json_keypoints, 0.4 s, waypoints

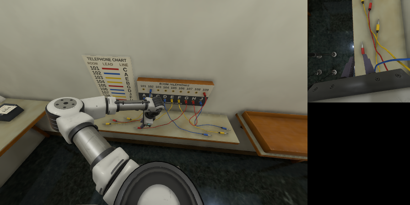R 621 125 96, 0 43 -90, 98 16 8, 27. Base. Camera 250 8 690, 70 7 -71, 10 -99 0
{"arm": {"points": [620.8, 73.5, 204.3, 597.8, 121.1, 94.1, 643.8, 128.6, 97.7]}, "base": [0.0, 0.0, 0.000]}

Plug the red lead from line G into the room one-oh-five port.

{"arm": {"points": [625.6, 87.9, 120.6, 614.1, 147.0, 14.3, 660.3, 150.1, 21.3]}, "base": [0.2, 0.0, 0.000]}
